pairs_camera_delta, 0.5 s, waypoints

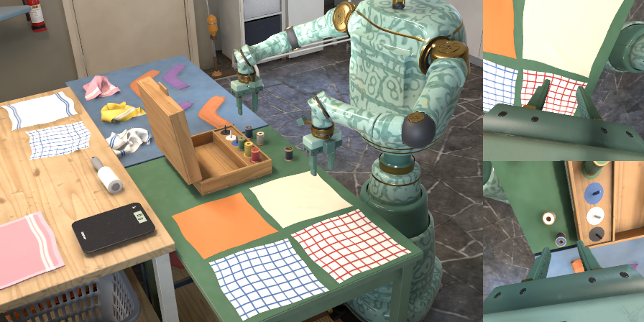R 23 -193 2290, 3 86 51, -89 26 -37, 51. L 245 23 1846, 6 85 53, 89 -29 36, 51. Base. Camera 1966, -5 -85 -52

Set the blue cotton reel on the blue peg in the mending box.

R: position x=+7 y=+48 z=+61 rotation rx=+0.2 ry=+0.1 rz=-0.1 | L: position x=+0 y=+0 z=+0 | base forward=+0 left=+0 turn_left=+0.0
